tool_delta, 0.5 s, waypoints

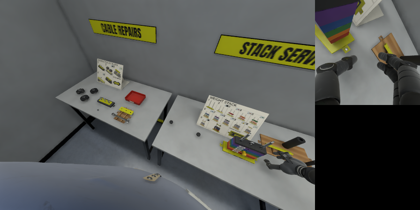R 806 808 206, 19 82 54, 85 -42 33, 57, tips 0 -40 177, 15 39 178, -15 40 178. Base. Camera 883, 0 75 66, 100 1 0

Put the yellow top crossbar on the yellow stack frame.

R502605546541477451499t500500500i500500500m500501500 B500500500
